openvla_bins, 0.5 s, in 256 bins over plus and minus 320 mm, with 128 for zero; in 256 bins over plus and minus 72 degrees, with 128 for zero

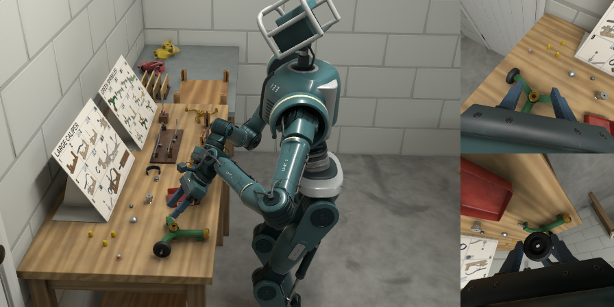R -110 103 1782, -39 91 -16, 84 28 -46, 55. L -179 173 1668, -65 74 16, -29 -43 85, 56. Base. Camera 1111, 1 -86 -51

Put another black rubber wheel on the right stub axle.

128 130 129 128 128 128 105 128 132 130 128 129 128 129 128 128 128
